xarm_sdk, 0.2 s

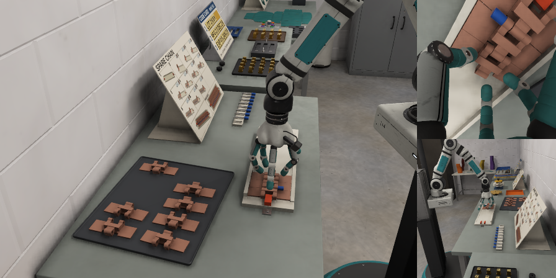R 481 -39 43, 2 5 -100, 81 -59 -1, 50, tips 0 -33 147, 112 -37 129, 20 27 146, -19 27 147, -112 -36 130. Base. Camera 764 912 703, -9 -86 -50, -99 11 -2
arm.set_servo_cartesian([481.1, -38.8, 43.4, -179.3, -3.2, 53.8])
arm.set_gripper_position(270)
arm.move_thumb(0.0, -32.7, 147.0)
arm.move_index(112.5, -36.6, 129.1)
arm.move_middle(19.6, 27.1, 146.3)
arm.move_ring(-19.4, 27.1, 147.0)
arm.move_little(-111.9, -36.1, 130.2)
base.move(0.0, 0.0, 0.0)

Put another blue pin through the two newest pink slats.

arm.set_servo_cartesian([479.7, -50.3, 58.7, -178.9, -3.5, 52.2])
arm.set_gripper_position(255)
arm.move_thumb(0.0, -29.8, 146.0)
arm.move_index(111.8, -36.4, 129.7)
arm.move_middle(18.6, 26.1, 146.3)
arm.move_ring(-18.4, 25.1, 146.0)
arm.move_little(-114.1, -36.7, 128.4)
